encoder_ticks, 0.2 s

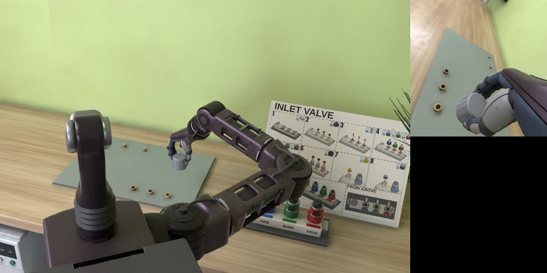R joints 89 76 -78 105 91 -64 2, 490 -302 139, 1 0 -100, 89 46 1, 32, tips 13 17 104, 20 62 105, 5 61 105, -8 34 48, -18 34 44. Torso joints 660. Base. Camera -566 66 877, 79 -33 -51, -36 -93 5
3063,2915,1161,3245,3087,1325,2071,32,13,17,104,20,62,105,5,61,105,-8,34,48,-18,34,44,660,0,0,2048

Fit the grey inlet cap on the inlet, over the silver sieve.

3058,3009,1184,3246,3185,1297,1923,17,14,37,99,19,50,103,5,51,101,-8,35,47,-18,34,44,660,0,0,2048
